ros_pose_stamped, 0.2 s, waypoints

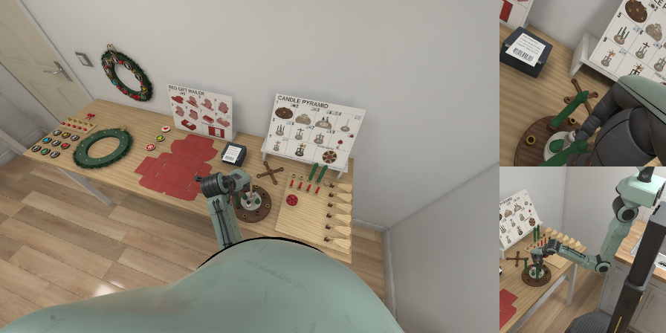R 490 206 187, 0 0 -100, 96 -27 0, 6, tips 19 37 148, 21 71 150, 8 54 75, -13 52 67. Base. Camera 100 23 936, 57 18 -80, 30 -95 0
pose: {position: {x: 0.4903, y: 0.2062, z: 0.1871}, orientation: {x: 0.796, y: 0.605, z: 0.000, w: 0.001}}
gripper: {position: 0.0063}
thumb: {thumb_x: 0.0193, thumb_y: 0.0371, thumb_z: 0.1484}
index: {index_x: 0.0213, index_y: 0.0707, index_z: 0.1500}
middle: {middle_x: 0.0084, middle_y: 0.0544, middle_z: 0.0755}
ring: {ring_x: -0.0133, ring_y: 0.0517, ring_z: 0.0673}
base: {forward: 0.0000, left: 0.0000, turn_left: 0.000}

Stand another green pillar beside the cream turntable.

pose: {position: {x: 0.4904, y: 0.2062, z: 0.1820}, orientation: {x: 0.796, y: 0.605, z: 0.000, w: 0.001}}
gripper: {position: 0.0000}
thumb: {thumb_x: 0.0221, thumb_y: 0.0570, thumb_z: 0.1423}
index: {index_x: 0.0242, index_y: 0.0533, index_z: 0.1437}
middle: {middle_x: 0.0083, middle_y: 0.0544, middle_z: 0.0753}
ring: {ring_x: -0.0133, ring_y: 0.0518, ring_z: 0.0674}
